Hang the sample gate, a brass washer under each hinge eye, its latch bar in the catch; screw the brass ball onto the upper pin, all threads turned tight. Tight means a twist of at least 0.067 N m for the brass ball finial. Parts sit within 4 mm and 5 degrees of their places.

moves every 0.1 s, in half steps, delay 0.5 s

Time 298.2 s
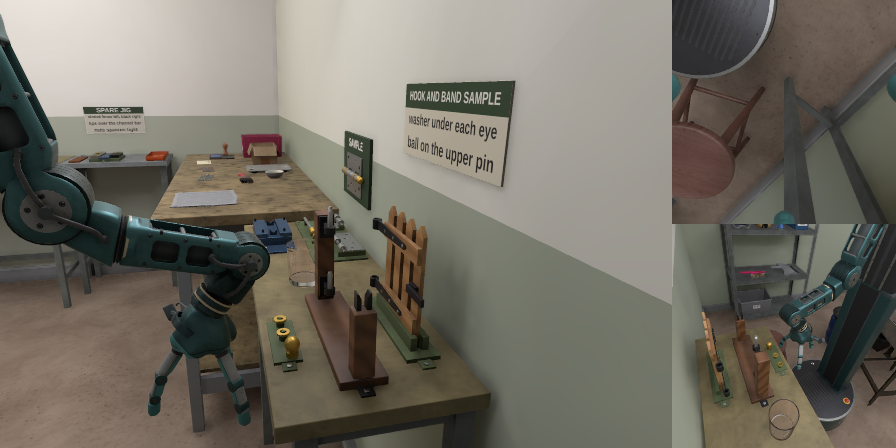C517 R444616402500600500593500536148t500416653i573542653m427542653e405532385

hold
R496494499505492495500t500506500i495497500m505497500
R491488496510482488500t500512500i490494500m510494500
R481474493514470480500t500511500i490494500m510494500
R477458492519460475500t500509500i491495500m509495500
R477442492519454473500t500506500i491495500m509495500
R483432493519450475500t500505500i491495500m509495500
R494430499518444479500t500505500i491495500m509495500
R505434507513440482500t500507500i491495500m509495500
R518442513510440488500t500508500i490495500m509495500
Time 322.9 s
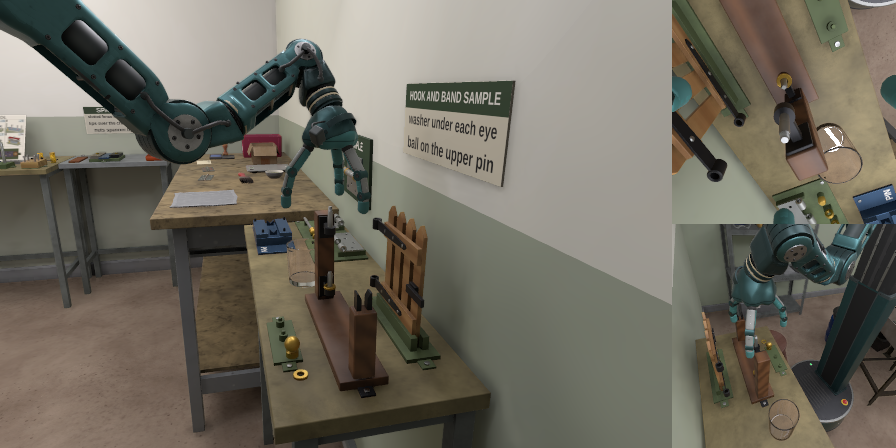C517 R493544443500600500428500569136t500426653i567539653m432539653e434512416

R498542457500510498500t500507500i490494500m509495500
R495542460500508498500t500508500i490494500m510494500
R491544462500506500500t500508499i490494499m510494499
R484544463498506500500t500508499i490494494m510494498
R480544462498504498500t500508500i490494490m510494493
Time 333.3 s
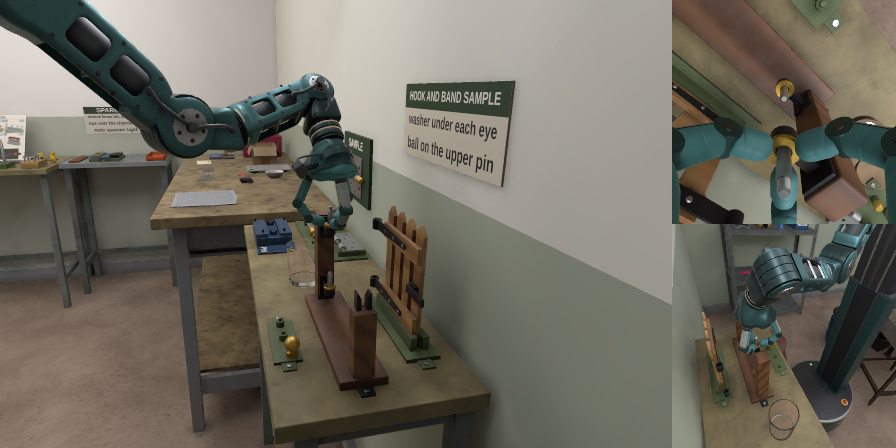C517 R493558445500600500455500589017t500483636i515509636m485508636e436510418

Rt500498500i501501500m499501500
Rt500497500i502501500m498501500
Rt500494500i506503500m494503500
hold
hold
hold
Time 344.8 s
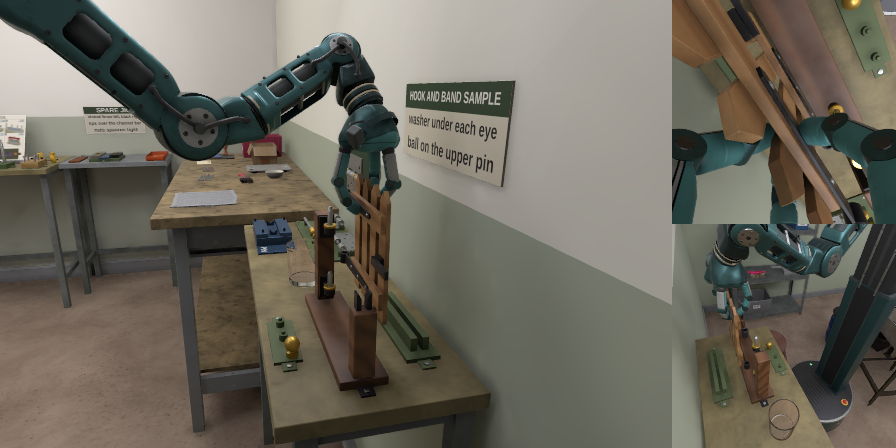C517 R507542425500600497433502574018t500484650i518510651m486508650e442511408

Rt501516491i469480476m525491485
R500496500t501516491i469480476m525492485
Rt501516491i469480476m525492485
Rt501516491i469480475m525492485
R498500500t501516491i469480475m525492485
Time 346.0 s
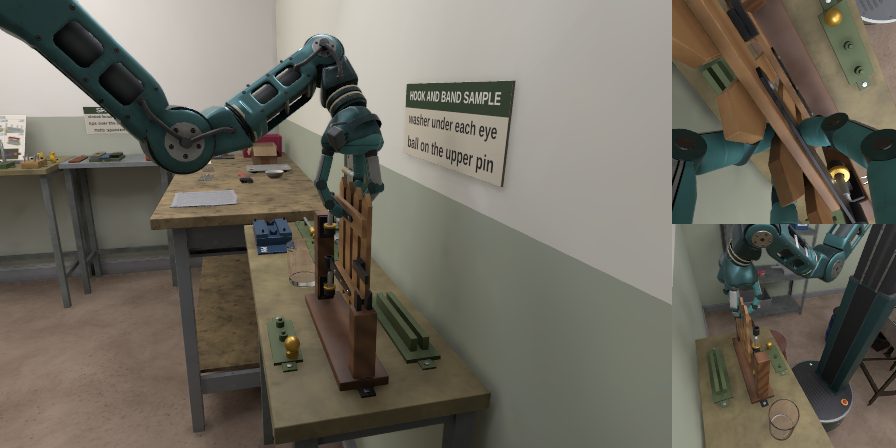C517 R502543423500600497433502574018t500484650i518510651m486508650e438514407

R500508500t502516491i469480475m525493486
R500504500t502516491i469480474m525493486
Rt502516491i469480474m524493486
Rt502516491i469480475m524493486
Rt502516491i469480475m524493486
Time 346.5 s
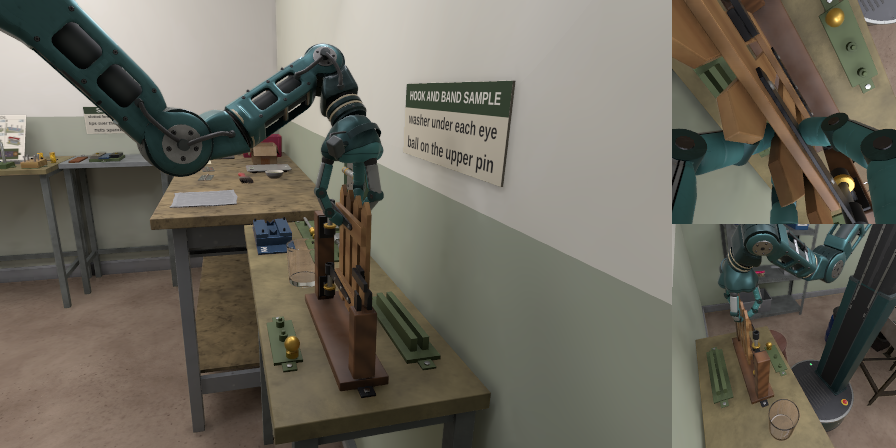C517 R502547423500600496433503575018t500484650i518510651m486508650e437515407

Rt502516491i469480475m524493486
R498500500t502516491i469480474m524494486
R498504500t502516491i469480474m524494486
R500510500t502516491i469480474m524494486
R500512500t502516491i469480474m524494486
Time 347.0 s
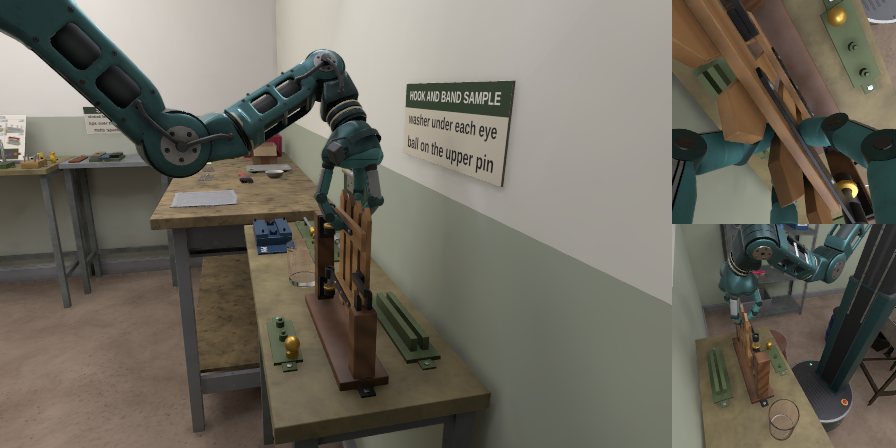C517 R502549423500600496433503575018t500484650i518510651m486508650e437515407

R500512500t502516491i469480474m524494487
R498512500t502516491i469480474m524494487
R498508500t502516491i469480474m524494487
Rt502516491i469480474m524495487
Rt502516491i469480474m524495487
Rt502516491i469479474m524495487
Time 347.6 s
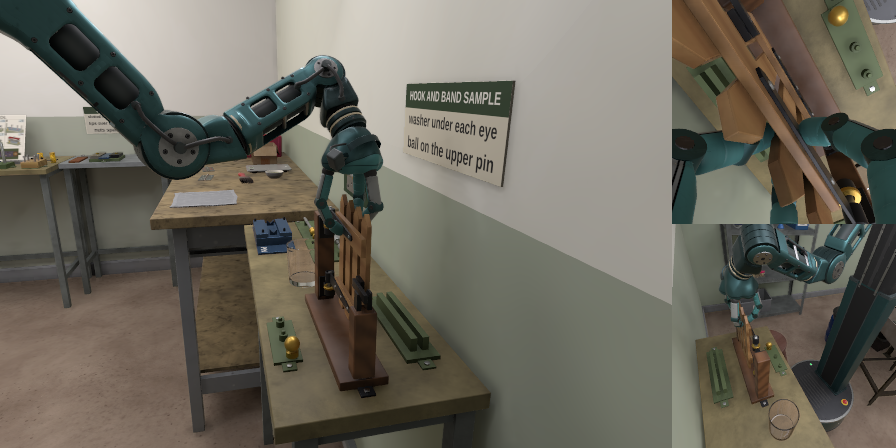C517 R502551423500600496433503575018t500484650i518510651m486508650e437515406

Rt502515491i469479474m524495487
R500500500t501508496i483488489m512497494
R500500500502500498500t500501500i499500500m501500500
Rt500499500i501500500m499500500
R500498500t500499500i501500500m499501500
Rt500498499i501500499m499501499
R500500500502498500500t500498499i501501499m498501499
R500500500t500490501i507504500m490506501
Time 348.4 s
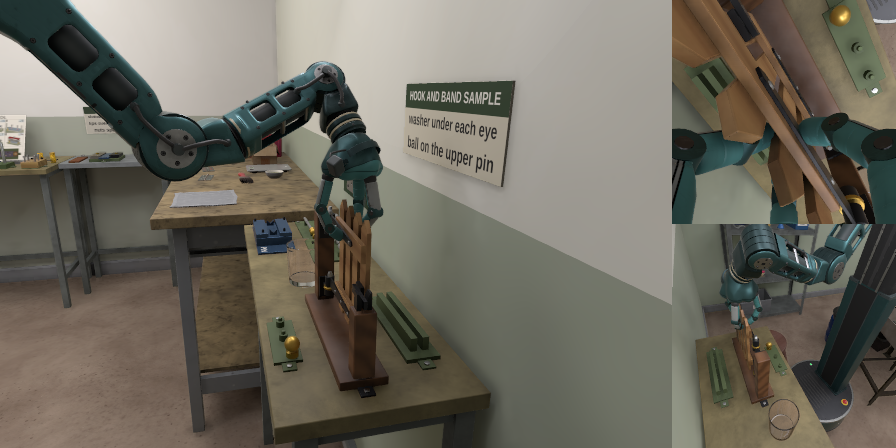C517 R502553423500600497433503575020t500483650i518511652m485509651e436516406

Rt500489502i508505501m488507502
Ri506503501m491505502
Rt500495501i502501500
hold
hold
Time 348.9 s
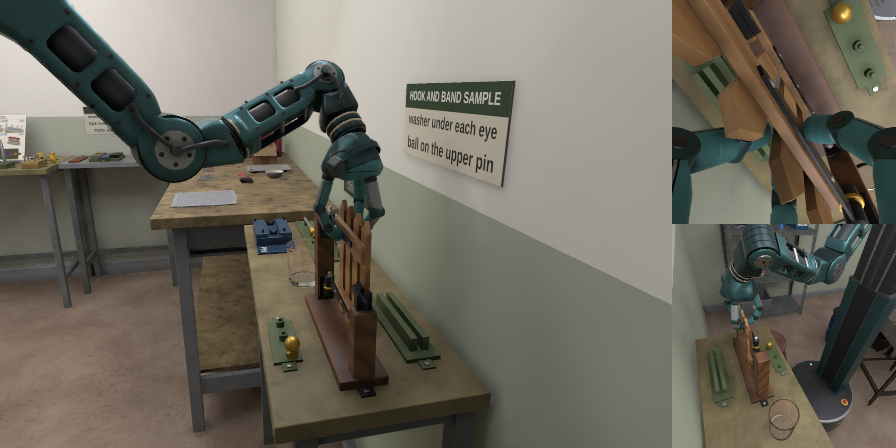C517 R502553423501600498433502574026t500480650i521512651m483510650e436516405

hold
hold
R500502500
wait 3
R500482500
R500464500502500500500
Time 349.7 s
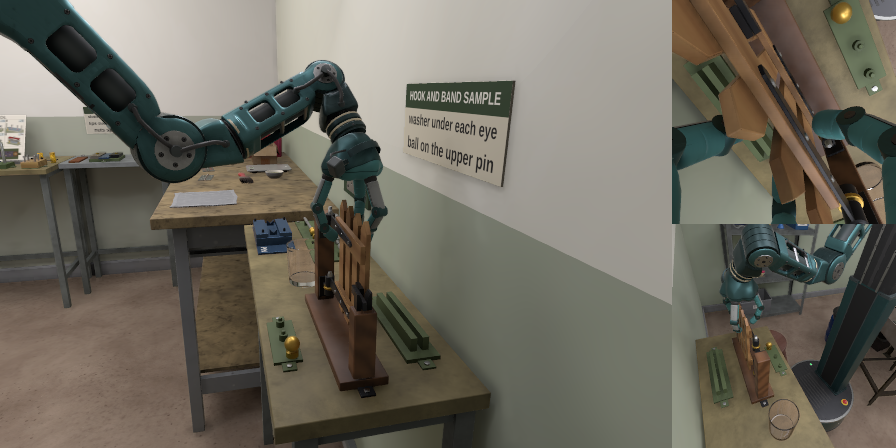C517 R502553423501600498433502574045t500469652i527516652m473516652e436516405

R498448500
R494442497502498500500
R483444493502494500500
R470456488500488502500t500502500i499499500m502499500
R454480484500484502500t500503499i497498499m504498499
R445506478500482500500t500511496i486492495m515492494
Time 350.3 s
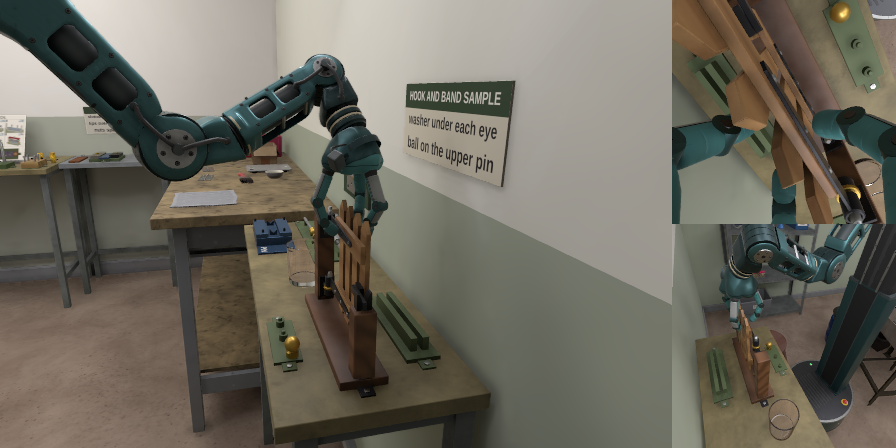C517 R502549423501600499433501574045t500469652i527516652m473516652e437516406

R444538474500482500500t500500501i500500501m501500500
R452562473500484502500t500507498i491495497m510494496
R462584473500488502500t500496502i505503503m494504503
R470596472500490500500t500497501
R472602473500492500500
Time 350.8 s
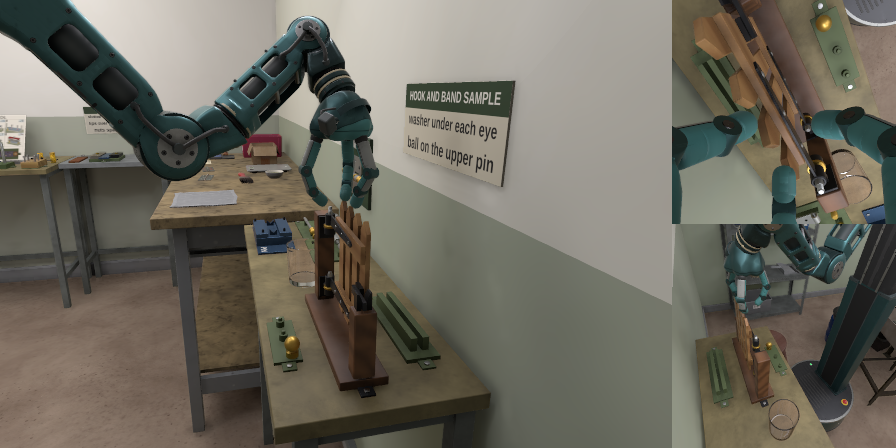C517 R494538420500600500426500567041t500471652i525515652m475514652e433519404

R474600475500492500500
R478592478
R483584481500496498500
R488574488
R491564492502498500500
